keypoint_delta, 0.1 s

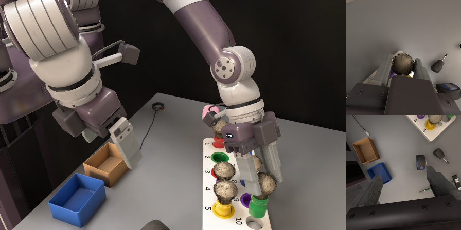R -103 303 393, 19 95 25, 77 1 -63, 94. L 169 400 405, 28 87 -41, -83 0 -56, 47. Camera 545, 0 53 85, 100 0 0

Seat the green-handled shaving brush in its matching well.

R500500500500500500500500500 L500481505506498503490499491
